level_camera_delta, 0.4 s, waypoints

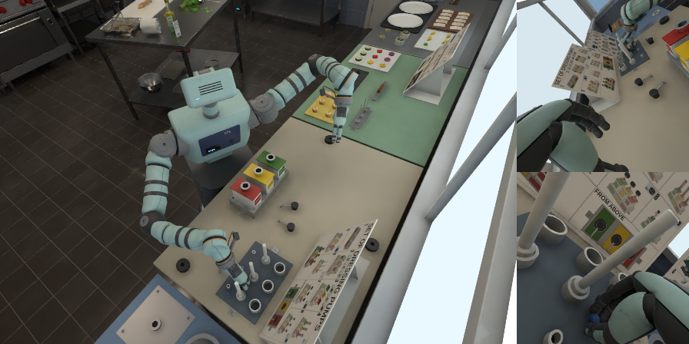R -122 1000 333, 0 100 0, 64 0 -77, 9, tips 13 26 104, 20 48 106, 5 48 106. L 246 769 807, 0 100 0, 15 0 99, 46, tips 13 -10 104, 20 -68 106, 5 -68 105. Base. Camera 1019, -5 77 64, 100 7 0

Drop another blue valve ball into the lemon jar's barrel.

R499481501500500500491t500507498i499498499m500496499 L500500500500500500499t500500500i500500500m500501499 B500501500
